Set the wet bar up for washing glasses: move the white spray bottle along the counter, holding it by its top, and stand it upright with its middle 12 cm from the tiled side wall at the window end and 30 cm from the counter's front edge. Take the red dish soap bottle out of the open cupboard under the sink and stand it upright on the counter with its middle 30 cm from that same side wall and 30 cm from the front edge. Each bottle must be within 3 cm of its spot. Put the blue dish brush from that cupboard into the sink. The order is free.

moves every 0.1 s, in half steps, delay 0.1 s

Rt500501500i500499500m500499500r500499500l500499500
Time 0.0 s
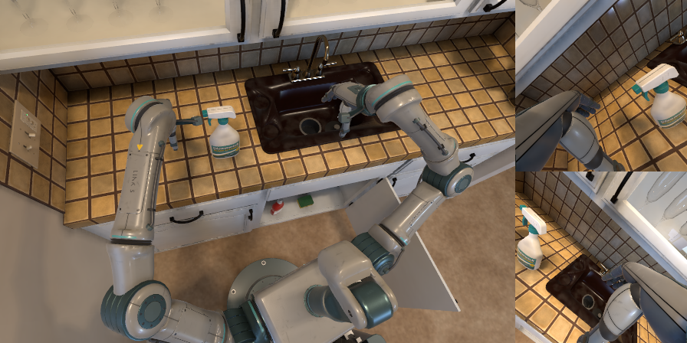C566 R559653362500600500472500596093t515490622i521603619m504605623r487605619l472601598e631661323 L450667356500600499528499404093t515510622i521397619m504395623r487394619l472398598e453639247

R510510497500496500500t500512500i500489503m500488500r500488500l500492504 L504498500502500499500
R524528494501488497500i500490503 L510496501506502499500
R542546489502478495500t500511500m500489500r500490499 L518494504508504498500
R555562484501472493500t500504500i500499501r500497499l501495502 L525492504511504496500
R564572483501468493500t500503500i500496501m500497500r500497500l501500500 L530490504514504497500
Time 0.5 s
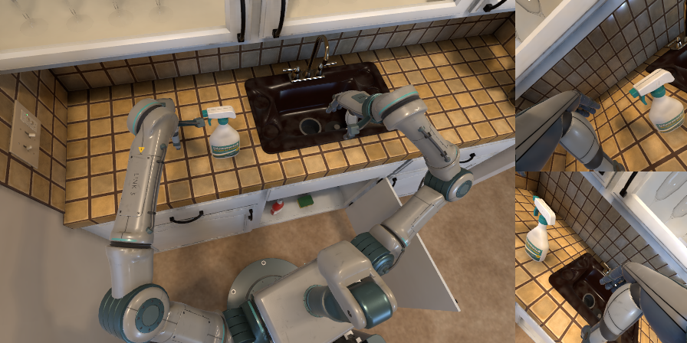C566 R566661360503600501460500592075t515503622i521593622m504592623r488593619l472594602e637668322 L452666357502600504526503404093t515510622i521397619m504395623r487394619l472398598e453639246

R566574480502466492500t501511500i500494501m500498500l500498501 L531490503516506496500
R568576479501464490500t500502500i500497501m500499500l500501500 L534490504518506495500
R566576480500466491500t501514499i500492501m500495500l500498501 L534490504519506494500
R566578480500466491500t500496500i500501500m500500499 L535488506519506494500
R566576480499464494500m500501500 L535488506519508494500
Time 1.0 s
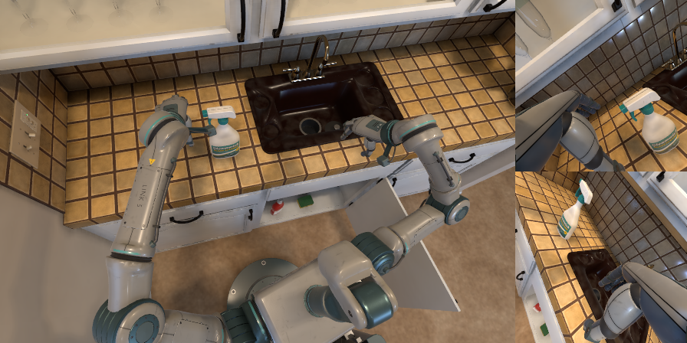C566 R584682355509599505433503574059t516513622i521586623m504588623r488590619l472592603e650692312 L462663358507598520522518404093t515510622i521397619m504395623r487394619l472398598e451639241

R565576478499464494500 L537490505518508495500
R565576478498466492500 L537490505518506495500
R565576478498466492500 L533490507518506495500e493504488
R564576476497464495500 L531490506518506495500e492504490
R563576474495464496500 L528492505516504496500e495504491
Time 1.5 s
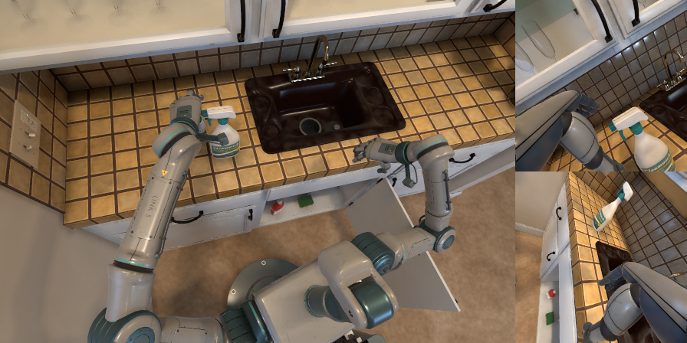C566 R604705347512599509411507544069t515506622i521590623m504590623r488590619l472591604e653722292 L473660361514592537517535408093t515510622i521397619m504395623r487394619l472398598e450639236

R562574475494466494500e494542430 L525494504514504497500e494504494
R558570477494470497500e499520428 L523494504511504496500e492506498
R550560479494474497500e502504433 L517494502510504497500e490506499
R539546483496478497500e503496448 L514496501508504498500e493506499
R526532490496484497500e502494467 L510498501505502497500
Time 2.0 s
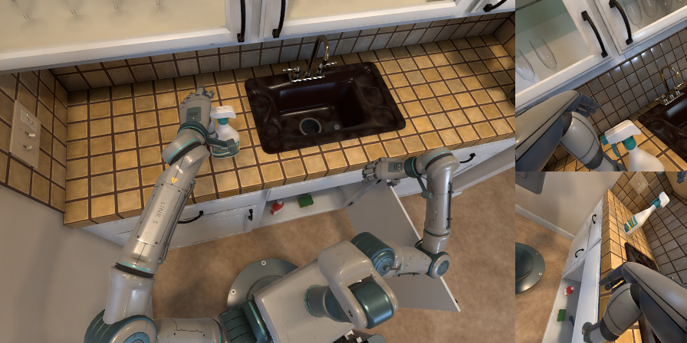C566 R617722342513599508403511520069t515506622i521590623m504590623r488590619l472591604e652728277 L478658362518587546515544411093t515510622i521397619m504395623r487394619l472398598e448640235

R517520493 L505500502
R506508499499496498500
R500500500 L501500502
R500498500500500500500
R500500500 L500500500
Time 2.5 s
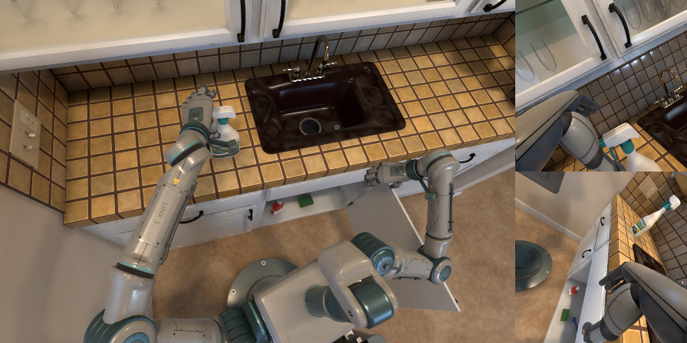C566 R620725341513599508402512514069t515506622i521590623m504590623r488590619l472591604e652728273 L479658362519586547515545412093t515510622i521397619m504395623r487394619l472398598e448640235

L508500498502502499500
L533504493501508490500
L574510485499518478500e499502498
L618514469499528464500e501500497
L652510453498534451500e499500494
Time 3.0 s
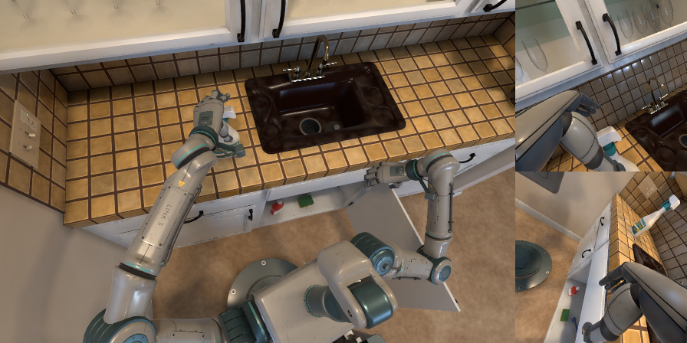C566 R620725341513599508402512514069t515506622i521590623m504590623r488590619l472591604e652728273 L491659360533583545512543411093t515510622i521397619m504395623r487394619l472398598e448640235

L669506434495534437500e497502495
L663500419491530430500e496504493
L648498412486524425500e496504493
L624498414483514427500
L591506425480504434500
